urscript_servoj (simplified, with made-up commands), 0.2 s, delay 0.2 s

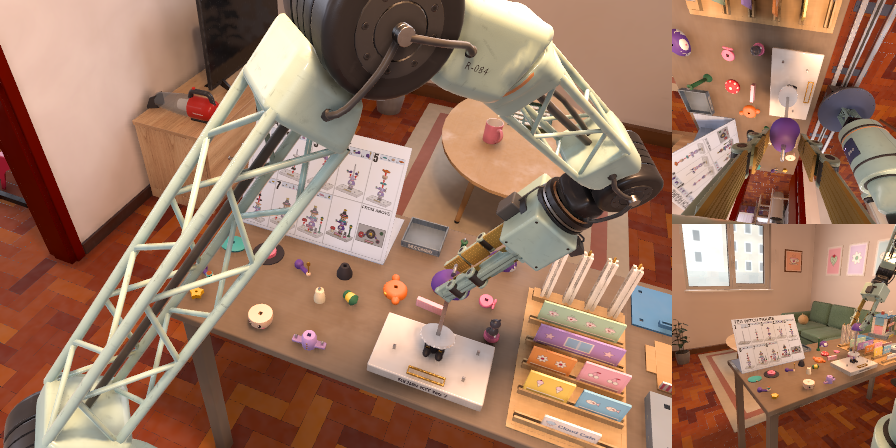R joints 46 32 97 22 76 34, 567 -388 259, 0 52 -86, -100 1 0, 57. Torso joints 13. Camera -125 -415 956, 70 27 -66, 38 -92 3
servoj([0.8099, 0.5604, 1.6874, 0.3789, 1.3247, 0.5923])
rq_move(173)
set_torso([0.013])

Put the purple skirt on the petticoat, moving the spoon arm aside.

servoj([0.8095, 0.6417, 1.7573, 0.3982, 1.1783, 0.5327])
rq_move(181)
